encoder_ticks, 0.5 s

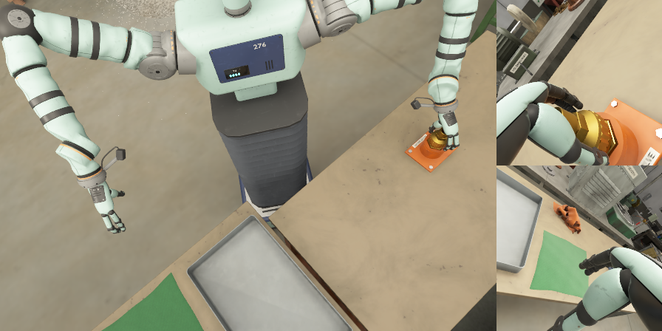R joints -2 132 -20 125 90 -21 52, 377 -413 341, 0 0 -100, 100 0 0, 81, tips 13 -10 103, 18 89 104, 3 90 105. L joints -24 99 -36 105 -21 -19 137, 245 560 94, 2 -2 -100, -95 -30 -1, 63, tips 13 -1 105, 18 -76 105, 4 -77 106. Torso joints 372. Base. Camera 692 11 1112, -43 -8 -90, 15 98 -16
2029,3555,1820,3469,3075,1810,2642,81,13,-10,103,18,89,104,3,90,105,1772,3174,1640,3244,1811,1830,3610,63,13,-1,105,18,-76,105,4,-77,106,372,0,0,2048

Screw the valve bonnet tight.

2028,3554,1822,3468,3077,1809,2640,81,13,-10,103,18,89,104,3,90,105,1883,3175,1550,3316,2219,1571,3582,53,13,-5,105,18,-71,105,4,-72,106,372,0,0,2048
